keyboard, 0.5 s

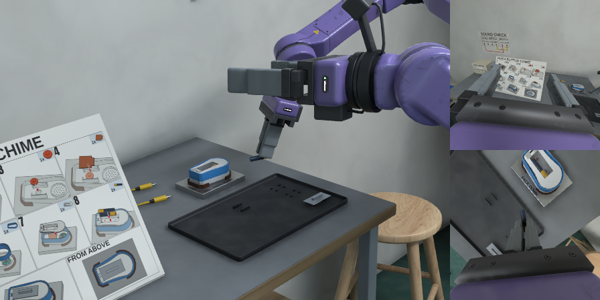R 60 597 1469, -32 94 -9, -24 1 97, 9. L 32 259 875, -85 8 52, 53 17 83, 94. Base. Camera 684, -2 37 93, 100 4 0

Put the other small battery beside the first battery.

R> a39 w9 k1 e40 l3 x3
